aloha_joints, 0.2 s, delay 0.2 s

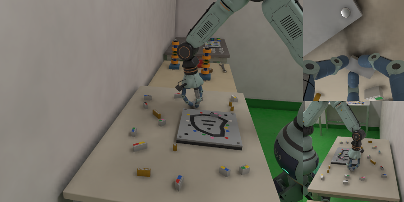R joints 35 26 107 -3 48 47, 320 -282 24, -19 -2 -98, 17 -98 -1, 19, tips 0 -17 146, 15 8 145, -16 9 146. Torso joints 231. Base. Camera 574 731 484, -5 -91 -40, -100 5 0
[0.616, 0.454, 1.863, -0.045, 0.836, 0.812, 0.13, 0.000, -0.017, 0.146, 0.015, 0.008, 0.145, -0.016, 0.009, 0.146, 0.231, 0.000, 0.000, 0.000]

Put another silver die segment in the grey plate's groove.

[0.534, 0.562, 1.698, -0.205, 1.075, 0.986, 0.02, 0.000, -0.014, 0.145, 0.011, 0.007, 0.144, -0.011, 0.006, 0.144, 0.231, 0.000, 0.000, 0.000]
